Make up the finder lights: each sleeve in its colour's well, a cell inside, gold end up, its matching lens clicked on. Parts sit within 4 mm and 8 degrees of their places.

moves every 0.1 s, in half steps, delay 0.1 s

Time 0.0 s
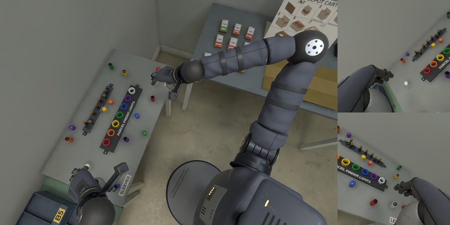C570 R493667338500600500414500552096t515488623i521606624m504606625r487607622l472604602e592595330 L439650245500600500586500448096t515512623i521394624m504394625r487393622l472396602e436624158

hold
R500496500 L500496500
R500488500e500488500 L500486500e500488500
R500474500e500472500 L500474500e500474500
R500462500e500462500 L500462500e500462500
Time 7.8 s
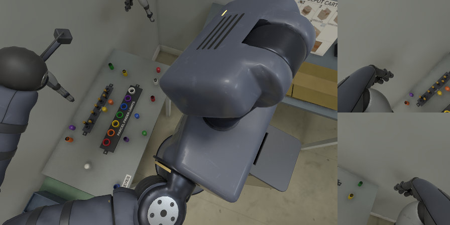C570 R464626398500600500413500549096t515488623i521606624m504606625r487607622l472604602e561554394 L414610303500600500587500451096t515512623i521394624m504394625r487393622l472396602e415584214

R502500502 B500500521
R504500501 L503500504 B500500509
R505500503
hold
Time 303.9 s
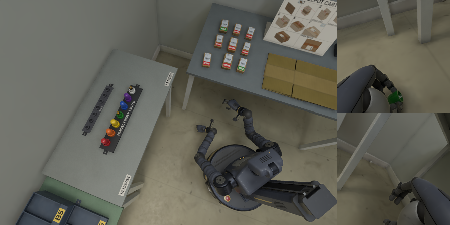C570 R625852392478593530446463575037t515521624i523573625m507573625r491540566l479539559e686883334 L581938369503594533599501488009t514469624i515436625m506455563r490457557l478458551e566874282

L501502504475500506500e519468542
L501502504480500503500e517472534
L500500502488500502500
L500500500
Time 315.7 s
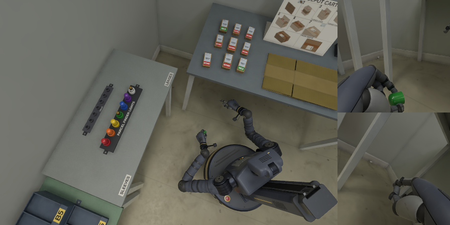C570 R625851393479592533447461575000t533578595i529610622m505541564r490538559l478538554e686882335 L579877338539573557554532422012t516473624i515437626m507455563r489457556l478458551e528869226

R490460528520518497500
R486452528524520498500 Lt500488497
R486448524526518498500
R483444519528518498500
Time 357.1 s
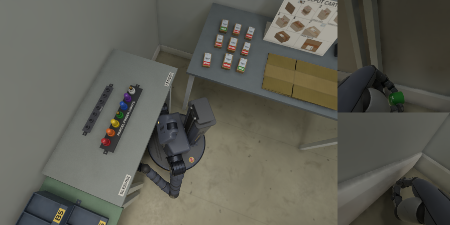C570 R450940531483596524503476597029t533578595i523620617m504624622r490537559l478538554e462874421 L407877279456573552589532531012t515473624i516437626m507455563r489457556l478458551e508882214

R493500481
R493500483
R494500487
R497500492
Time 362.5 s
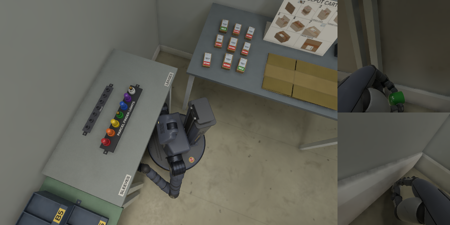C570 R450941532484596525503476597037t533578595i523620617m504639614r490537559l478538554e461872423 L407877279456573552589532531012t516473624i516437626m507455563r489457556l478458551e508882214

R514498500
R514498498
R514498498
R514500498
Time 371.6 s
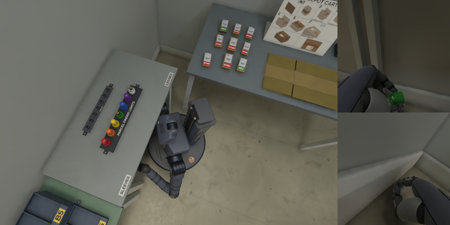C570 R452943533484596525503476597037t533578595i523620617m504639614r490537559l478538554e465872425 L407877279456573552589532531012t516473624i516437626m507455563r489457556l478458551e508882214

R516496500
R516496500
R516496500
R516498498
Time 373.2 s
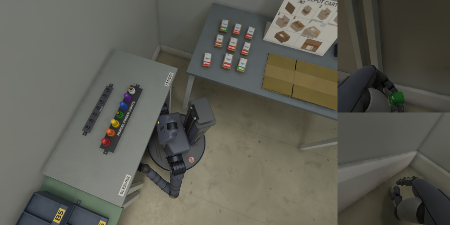C570 R458938532484596525503476597037t533578595i523620617m504639614r490537559l478538554e465876420 L407877279456573552589532531012t516473624i516437626m507455563r489457556l478458551e508882214

R493504505500506500500
R482510515500516500500
R479514519500516500500
R484518515
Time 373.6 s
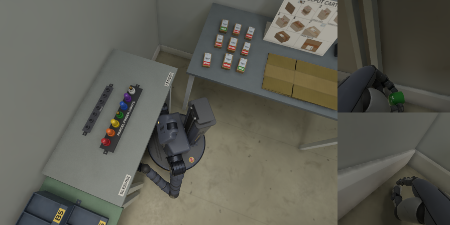C570 R455940534485596526511476596037t533578595i523620617m504639614r490537559l478538554e462871425 L407877279456573552589532531012t516473624i516437626m507455563r489457556l478458551e508882214

R495518507500500500500
R504514501
R510506497e516510496
R513498494e508520485
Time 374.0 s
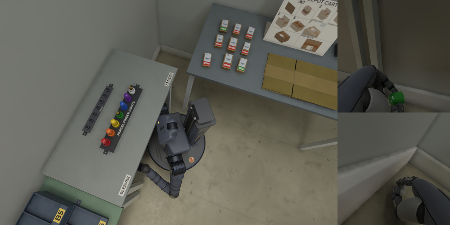C570 R455943535486596526511476596037t533578595i523620617m504639614r490537559l478538554e466869427 L407877279456573552589532531012t516473624i516437626m507455563r489457556l478458551e508882214

R515496492e501520482
R517496493i500498501
R517496491
R517496493
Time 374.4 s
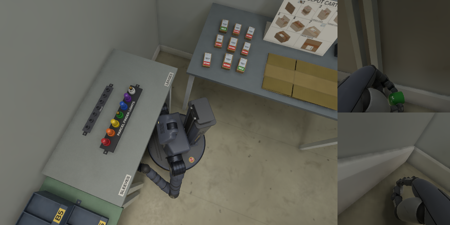C570 R459942533485596526511476596036t533578595i523619618m504639614r490537559l478538554e466873424 L407877279456573552589532531012t516473624i516437626m507455563r489457556l478458551e508882214

R517498491i499498502
R519498493
R519500491i499499501
R517500491i500503498
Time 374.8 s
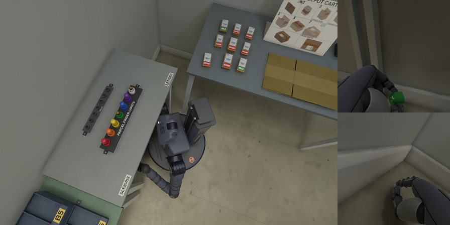C570 R463942531485596526511476596036t533578595i522618619m504639614r490537559l478538554e468876421 L407877279456573552589532531012t516473624i516437626m507455563r489457556l478458551e508882214

R511498494i500503499
R506492497i501503498
R498486500i500501500
R490484500i500502499
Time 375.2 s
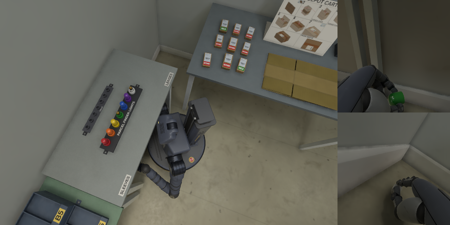C570 R464940531485596526511476596036t533578595i523619618m504639614r490537559l478538554e468877419 L407877279456573552589532531012t516473624i516437626m507455563r489457556l478458551e508882214

R490486500i500502499
Ri500499500
hold
hold
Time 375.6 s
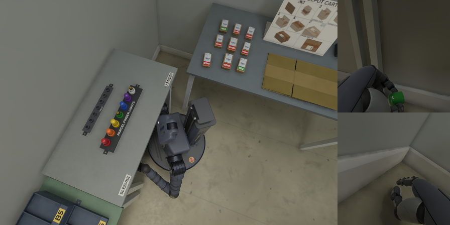C570 R462939531486596526511476596036t533578595i523619617m504639614r490537559l478538554e466878418 L407877279456573552589532531012t516473624i516437626m507455563r489457556l478458551e508882214

Ri500498501m500499501
Ri501506497m500494504
hold
Ri501506496m500495503
Rm500496502
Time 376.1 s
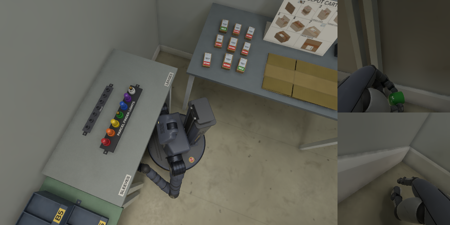C570 R462939531485596526511476596036t533578595i523625614m504633618r490537559l478538554e466878418 L407877279456573552589532531012t516473624i516437626m507455563r489457556l478458551e508882214

Ri500502498
Ri500503498m500497501
Ri500503498m500498501
Rm500498501
Ri500502498
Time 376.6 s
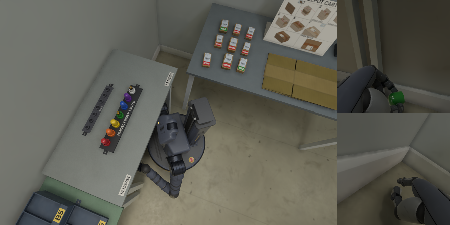C570 R462939531485596526511476596034t533578595i523624615m504629620r490537559l478538554e466877418 L407877279456573552589532531012t516473624i516437626m507455563r489457556l478458551e508882214

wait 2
R502504510499508496500i501503498
R503510518499516494500i501503498
R501512520
R503516518500504498500i500502498
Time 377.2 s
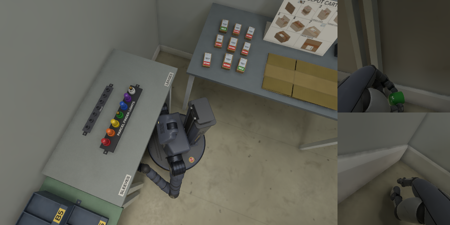C570 R463940533489596526517476596034t533578595i524625615m504629620r490537559l478538554e464873423 L407877279456573552589532531012t516473624i516437626m507455563r489457556l478458551e508882214

R504518514
R501516508
R500512500i500503498e517498507
R499510496i500503498
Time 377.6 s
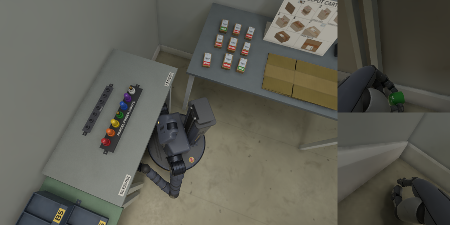C570 R463944536490596526517476595033t533578595i524623616m504629620r490537559l478538554e468869428 L407877279456573552589532531012t516473624i516437626m507455563r489457556l478458551e508882214

R499510492
R496506488i500502498
R496506484i500502498
R497504482
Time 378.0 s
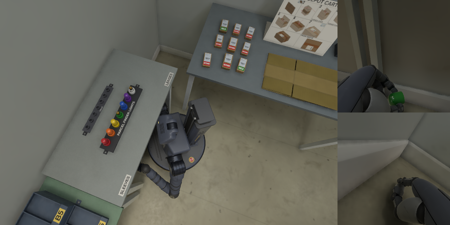C570 R463945534490596526517476595034t533578595i524625614m504629620r490537559l478538554e467872425 L407877279456573552589532531012t516473624i516437626m507455563r489457556l478458551e508882214

R497504478
R494502477
R494500477
R492500477
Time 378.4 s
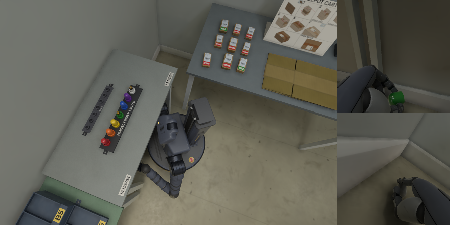C570 R462946529490596526517476595033t533578595i523624615m504629620r490537559l478538554e464877418 L407877279456573552589532531012t516473624i516437626m507455563r489457556l478458551e508882214

R494500485i500503498
R499500494i500503498
hold
Ri500502498
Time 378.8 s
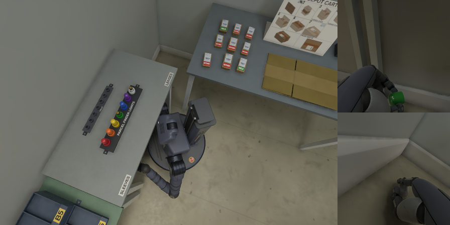C570 R461946526490596526517476595034t533578595i523625614m504629620r490537559l478538554e463879415 L407877279456573552589532531012t516473624i516437626m507455563r489457556l478458551e508882214

Ri500502498
hold
R500498500500498500500i501503498
R507498503500492500500i501503498
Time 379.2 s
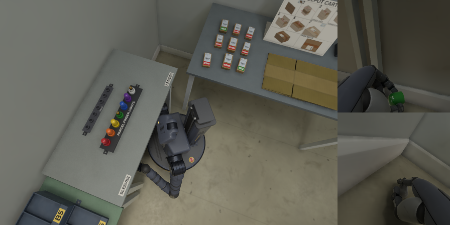C570 R461946527490596526517476596033t533578595i523623615m504629620r490537559l478538554e464879415 L407877279456573552589532531012t516473624i516437626m507455563r489457556l478458551e508882214

R513498506500486500500
R515500504500490500500i500502498
R512500498500496500500
R507500493
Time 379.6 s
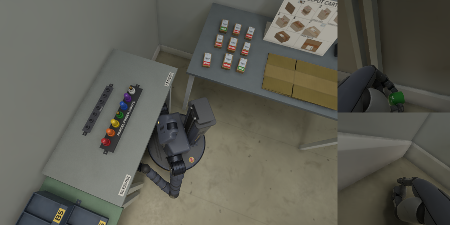C570 R464945527489596525511476596034t533578595i524624615m504629620r490537559l478538554e470880416 L407877279456573552589532531012t516473624i516437626m507455563r489457556l478458551e508882214

R502500488i500503498
R499502482i500503498
R499502478
R498500476i500502498
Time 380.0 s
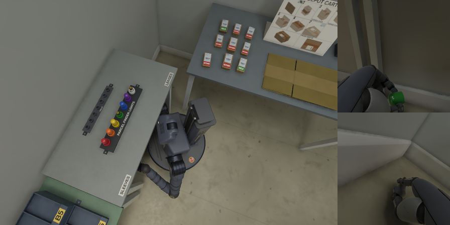C570 R464946524489596525510476596034t533578595i524625614m504629620r490537559l478538554e469883411 L407877279456573552589532531012t516473624i516437626m507455563r489457556l478458551e508882214

R498500474
R498500472
R498500472i500503498
R496500472i500503498
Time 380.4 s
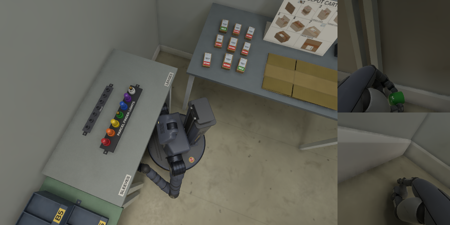C570 R464946518489596525510476596034t533578595i523624615m504629620r490537559l478538554e468887405 L407877279456573552589532531012t516473624i516437626m507455563r489457556l478458551e508882214

R498500474
R500500484i500502498
Ri500502498
hold
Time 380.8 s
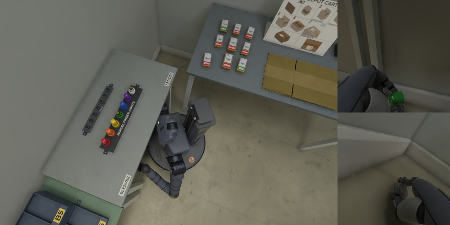C570 R464946514489596525510476596034t533578595i523626614m504629620r490537559l478538554e467888401 L407877279456573552589532531012t516473624i516437626m507455563r489457556l478458551e508882214

Ri500503498
Ri501503498
R499496504
R499490508i500502498
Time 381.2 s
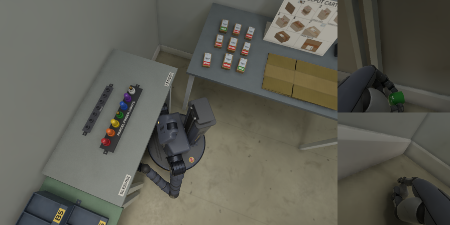C570 R464946514489596525510476596035t533578595i524627613m504629620r490537559l478538554e467888401 L407877279456573552589532531012t516473624i516437626m507455563r489457556l478458551e508882214

R499474508i500502498
R501458504
R498446498503510493500i500503498
R497444492506522487500i500503498
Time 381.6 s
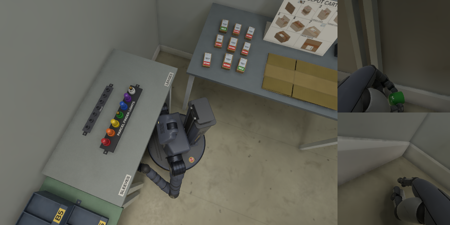C570 R464939515490596526511475596035t533578595i524626614m504629620r490537559l478538554e464888400 L407877279456573552589532531012t516473624i516437626m507455563r489457556l478458551e508882214

R497454490506528485500
R498468490506528485500i500502499
R499482494504518489500
R500494498501508496500
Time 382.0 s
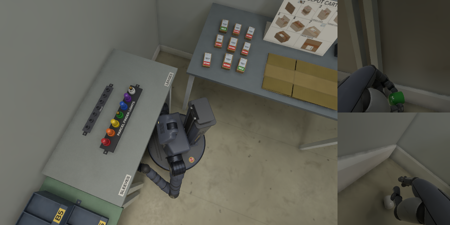C570 R463930514505595531527469591036t533578595i524629612m504629620r490537559l478538554e448883397 L407877279456573552589532531012t516473624i516437626m507455563r489457556l478458551e508882214

R500500500
hold
hold
Rt500496506i499499501m500494502
Rt498477521i496492505m499466505r500501501
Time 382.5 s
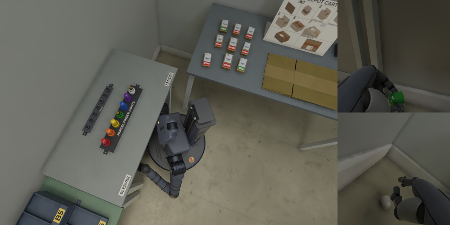C570 R464930513506595531528469591036t533578595i524628612m504628620r490537559l478538554e447882397 L407877279456573552589532531012t516473624i516437626m507455563r489457556l478458551e508882214

Rt490439531i493483509m500429487l500500501
Rt485426523i493480510m502428460r500502505l501500502
Rt486438508m503455451r500501504l501501504
Rt491462496
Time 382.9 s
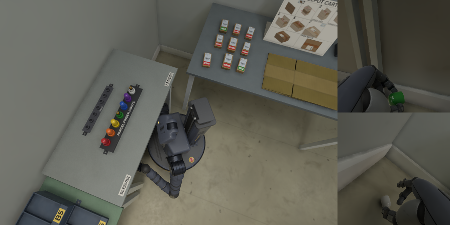C570 R464930514506595531528469591051t521514628i516610622m505550596r490539562l478538556e447882397 L407877279456573552589532531012t516473624i516437626m507455563r489457556l478458551e508882214

Rr500500502
Rm500499497l500501501
Rt499506501i500497501r500501502l500501501
R501498504499504504500t500516502i500489502
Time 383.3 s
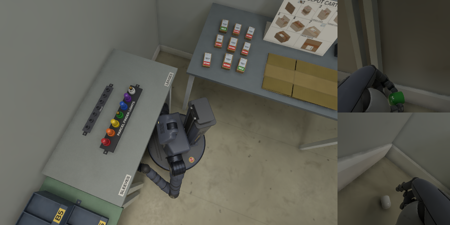C570 R464930514506595531528469591071t515488623i515606624m506544575r490539565l479539559e447882397 L407877279456573552589532531012t516473624i516437626m507455563r489457556l478458551e508882214

R503496508498510510500t500517501i500489501
R508494513496516517500t500512500i500487500
R509494517497522521500t500510500i500489500
R509494519497524523500t500512500i500487500
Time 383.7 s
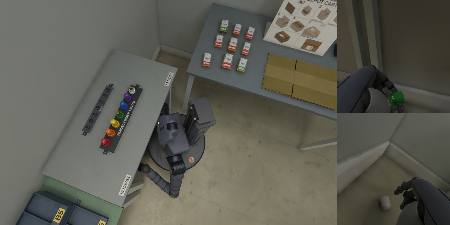C570 R464929516500596529538474589045t515507624i515591625m506543575r490540566l478539559e444878402 L407877279456573552589532531012t516473624i516437626m507455563r489457556l478458551e508882214

R509496517497526523500t500507500i500487500
R509496517499526520500i500495500
R508496515501528518500t500502500i500495500
R508498513503528518500
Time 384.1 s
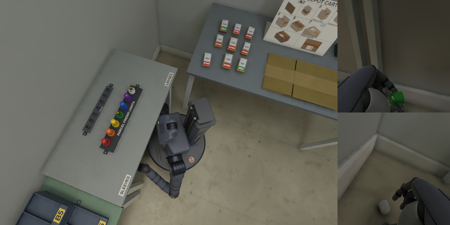C570 R466928520489595529561484578030t515516625i515578625m506543575r490540566l478539559e440872409 L407877279456573552589532531012t516473624i516437626m507455563r489457556l478458551e508882214

R506500513505528517500t500499500i500499500
R506502513507528517500t500504499i500495499m500500499r500500499
R506502511509528517500t500502500i500499500r500501500
R505502509511528517500t500505500i500496500
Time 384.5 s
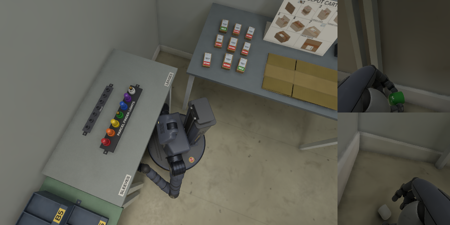C570 R467928523483592536578490562025t515518624i515574625m506543574r490540566l478539559e439867414 L407877279456573552589532531012t516473624i516437626m507455563r489457556l478458551e508882214

R503502508512528514500t499500500i500502500e505502503
R503504506514528514500t500499500i500501500m500500501e514516496
R503508506514528514500r500499500
R503508504516526514500
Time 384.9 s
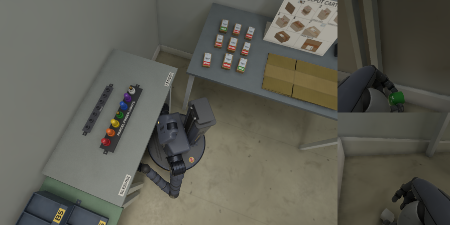C570 R468929525482586547588493546026t515519624i515575625m506543574r490541566l478539559e441868414 L407877279456573552589532531012t516473624i516437626m507455563r489457556l478458551e508882214

R503508504518526513500
R502510502520524513500
R502510502522524513500
R500508500520520511500
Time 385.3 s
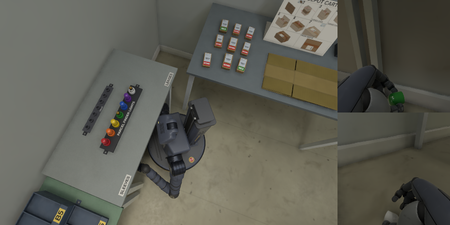C570 R468930526484577562596497529026t515518624i515575625m506543575r490540566l478539559e444872412 L407877279456573552589532531012t516473624i516437626m507455563r489457556l478458551e508882214

R500506500513514508500
R500504500507508505500
hold
hold
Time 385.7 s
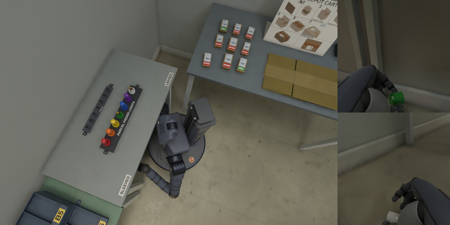C570 R468931526486571569598500519026t515518624i515575625m506543575r490540566l478539559e446874412 L407877279456573552589532531012t516473624i516437626m507455563r489457556l478458551e508882214

R498506498
R497512496
R497522496
R498526498
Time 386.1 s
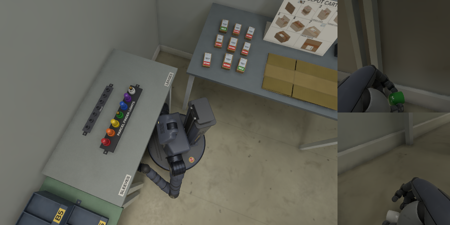C570 R468933526486571569598500519026t515518624i515575625m506543575r490540566l478539559e448875412 L407877279456573552589532531012t516473624i516437626m507455563r489457556l478458551e508882214

R498526498
R500522500
R500516500
R500508500
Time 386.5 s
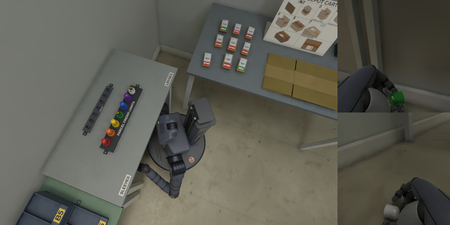C570 R468939525486571569598500520026t515518624i515575625m506543575r490540566l478539559e452876413 L407877279456573552589532531012t516473624i516437626m507455563r489457556l478458551e508882214

R500504500
hold
hold
hold
